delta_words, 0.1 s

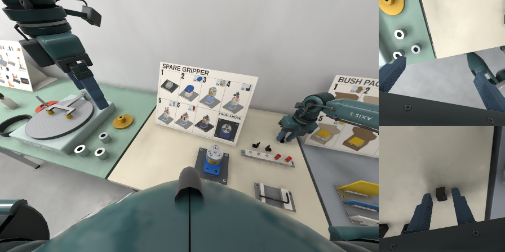R 437 473 347, 0 100 1, 99 0 -13, 32. L -239 172 262, -2 100 0, 76 1 -65, 110. Base. Head 0 48. Camera 1346, 0 74 67, 100 0 0

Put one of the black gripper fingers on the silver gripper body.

R down 5 tipaway 0 L right 0 B500500500 E500500
